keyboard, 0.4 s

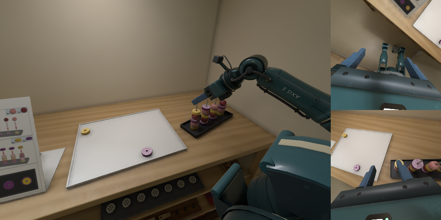R 137 243 493, -53 70 47, 66 0 75, 58. L -363 123 53, 0 100 0, 75 0 66, 110. Base. Head -41 31. Camera 447, 0 51 86, 100 0 0

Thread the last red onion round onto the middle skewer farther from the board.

R> a63 f15 s35 q15
